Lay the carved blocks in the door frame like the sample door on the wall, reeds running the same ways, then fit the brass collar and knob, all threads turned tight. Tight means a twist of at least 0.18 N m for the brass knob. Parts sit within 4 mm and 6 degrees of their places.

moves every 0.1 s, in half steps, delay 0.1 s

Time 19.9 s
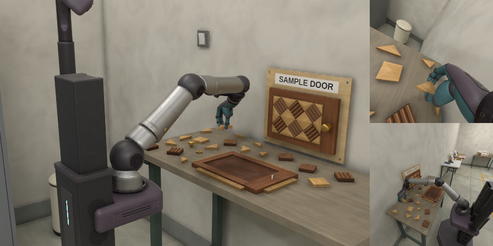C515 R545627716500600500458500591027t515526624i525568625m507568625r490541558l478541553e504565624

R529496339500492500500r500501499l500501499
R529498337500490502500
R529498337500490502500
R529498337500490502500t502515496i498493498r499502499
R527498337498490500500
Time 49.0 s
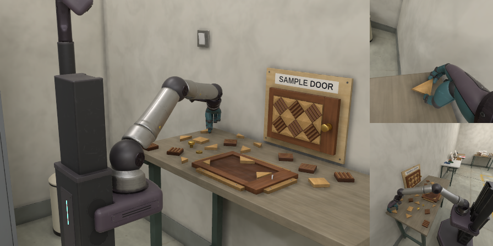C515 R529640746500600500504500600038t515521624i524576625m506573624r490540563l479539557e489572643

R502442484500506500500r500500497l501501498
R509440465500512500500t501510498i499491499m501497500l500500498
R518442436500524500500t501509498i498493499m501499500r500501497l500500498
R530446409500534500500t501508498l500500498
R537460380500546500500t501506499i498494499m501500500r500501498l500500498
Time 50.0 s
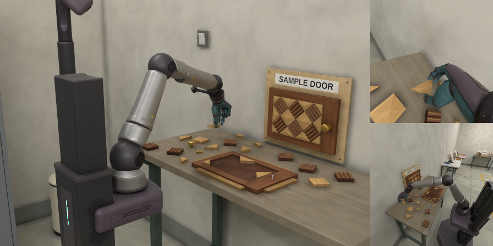C515 R539626716500600500544500590038t515521624i525575626m506572624r490543557l478541552e477546624

R549498339498562500500r500500499l500500499
R549498339500562500500i499493499
R549498339500564500500
R551498338498564500500t501507499
R551498338498562500500t501506499
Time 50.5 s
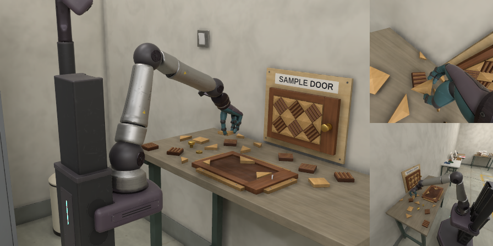C515 R548626684500600501578500563037t515521624i525575626m506572625r490543556l478541551e466538613

R551498338498562498500i498494499r500500501l501500501
R551500338498562498500t501505500
R549502341498562500500m500500501
R549508341498562500500r500500501
R549512343498562500500t501505499m500501500l500499501e496510522
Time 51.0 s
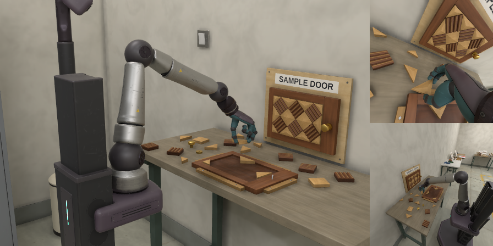C515 R558626652500600500597500524038t515521624i525575626m506572625r490542557l479541552e460535609

R546518351498558500500t501504499i498495499m501502500r500499502
R541518365500552498500t501503499i499496499r500499502l500499502
R534518388500544498500t500502500r500499503l501499502
R526516411498534500500t500505499i499494499m501501500
R518512438498524500500t501508499i498492499m501499500r500501500
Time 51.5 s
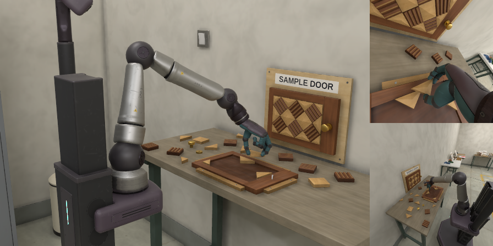C515 R567629623500600501599500485038t516520624i525575626m506572625r490541560l478540554e461537613

R512508457498516500500t501509499r500501498l500501498
R507504473500510500500i498492499
Rt501507499i498493499r500501497
Rt501506499i498494499l500501498
Rt501504499m500501500r500500499l500501499
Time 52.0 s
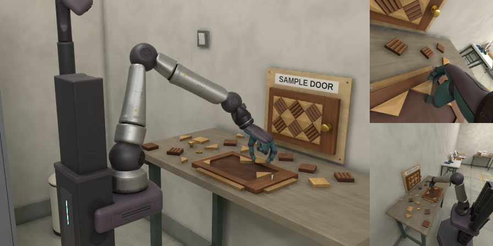C515 R569631614500600500596500474037t515521624i525575626m506572625r490542558l478541553e463538615

Rt501503499i498495499r500499501l500500501
Rm501502500r500499502
Rr500499502l501499502
Rt500506499i499493499m501501500
Rt500508499i499492499m501500500l501500500
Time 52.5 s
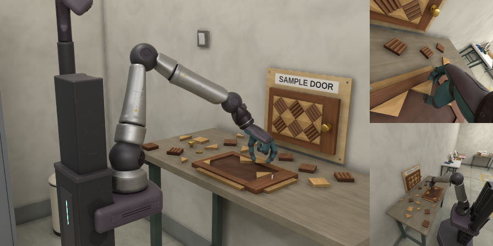C515 R569631614500600500596500473038t516521624i524575626m506572624r490541559l479541554e464539615

Ri498491499m501499500r500501498l500501498
Rt501508499
Rt501507499i498493499
R498500500t501507499m500500501r499501499
Rt501506500i498494499m500501501
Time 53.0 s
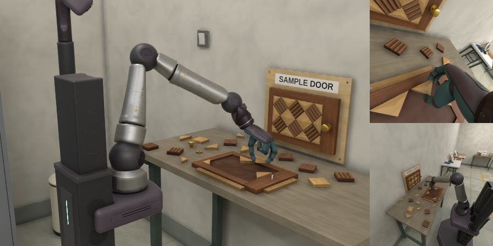C515 R569631614500600500596500473037t515521624i525575626m506572624r490542557l478541552e463539615

Rt501505500
Rt501504499i499495499r500499501l500499501
Rm501502500r500499502l501499502
Rt501503499
R500504496500498498500r500500502l501500502
